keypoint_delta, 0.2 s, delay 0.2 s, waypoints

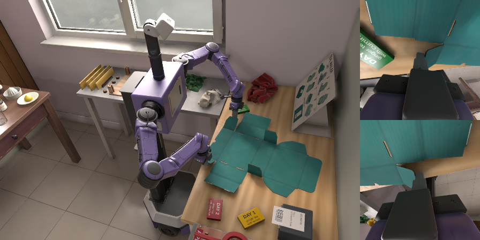R 8 1172 943, 9 99 14, -50 17 -85, 0. L 220 1171 1300, -9 99 -14, -51 -17 -84, 0. Base. Camera 1219, -7 66 75, 99 11 0

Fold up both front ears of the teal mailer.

R522474537517488529518494530 L478475464482489471482495469 B500500500
